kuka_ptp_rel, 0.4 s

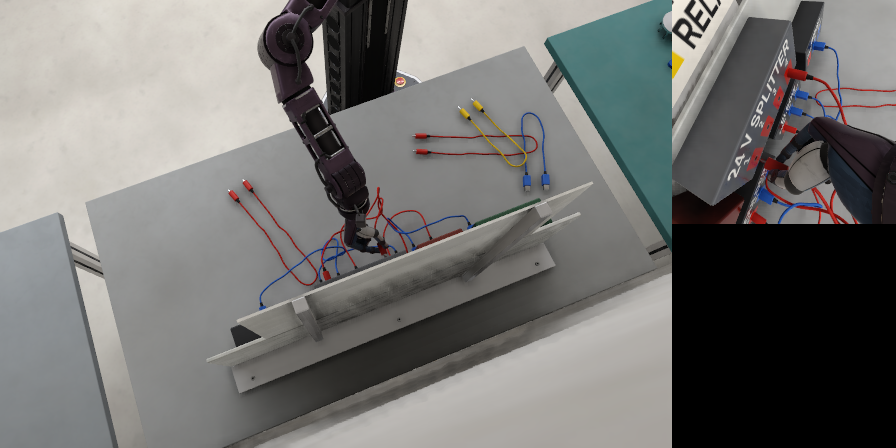R joints 61 79 -89 72 88 -34 126, 486 -531 1003, 73 38 -57, -20 -68 -70, 4, tips 14 26 105, 14 47 105, 5 38 52, -9 36 47, -18 35 43. Torso joints 823. Base. Camera 645 -772 2058, -23 19 -95, 67 74 -2

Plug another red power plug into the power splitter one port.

PTP_REL {A1 0.16, A2 -1.33, A3 0.49, A4 -2.35, A5 1.31, A6 -0.60, A7 -1.83}
GRIP(0.0)
